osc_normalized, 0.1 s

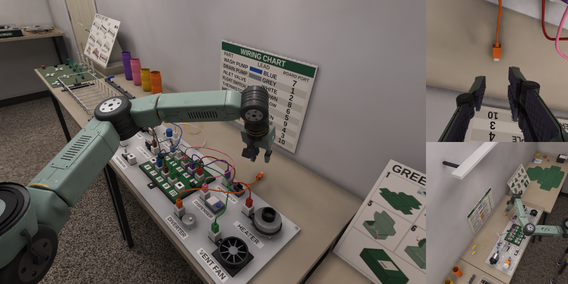R 867 -49 966, 42 10 -90, -28 96 -3, 30. Base. Camera 322 -409 1450, 56 61 -57, 75 -66 3

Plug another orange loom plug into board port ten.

[0.005, 0.001, -0.023, 0.000, 0.000, 0.000, 0.50, 0.000, 0.000, 0.000]
